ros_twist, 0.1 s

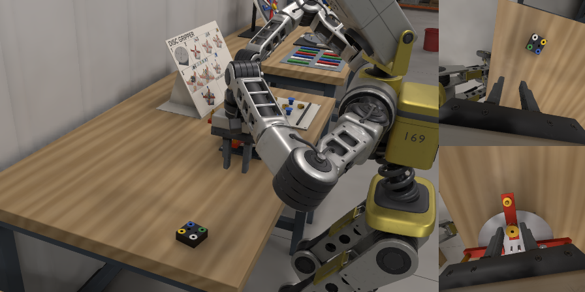R 397 -30 92, 0 0 -100, 100 9 0, 34. L 294 312 164, 0 0 -100, 100 1 0, 33. Base. Camera 12 1158 662, 32 -83 -45, -92 -38 5

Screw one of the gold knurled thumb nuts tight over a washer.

right_twist: {linear: {x: 0.000, y: 0.000, z: 0.000}, angular: {x: 0.00, y: 0.00, z: 0.00}}
right_gripper: {position: 0.040}
left_twist: {linear: {x: 0.000, y: 0.000, z: 0.000}, angular: {x: 0.00, y: 0.00, z: 0.00}}
left_gripper: {position: 0.033}
cmd_vel: {linear: {x: 0.000, y: 0.000}, angular: {z: 0.00}}
